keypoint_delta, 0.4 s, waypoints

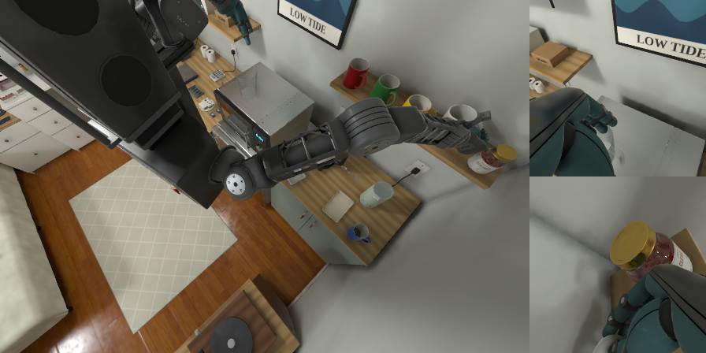R 722 570 411, 67 24 70, 57 43 -70, 1, tips 10 37 123, 24 49 124, 6 56 125, -10 43 56. L -72 433 753, 40 90 -20, 1 -22 -97, 96, tips 15 12 123, 21 -106 124, 4 -106 125, -13 -107 122. Base. Camera 2000, -3 92 40, 100 3 0

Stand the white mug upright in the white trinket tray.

R448473467511503489504499494t513538479i496485492m499478487r500500500 L500500500 B500500500
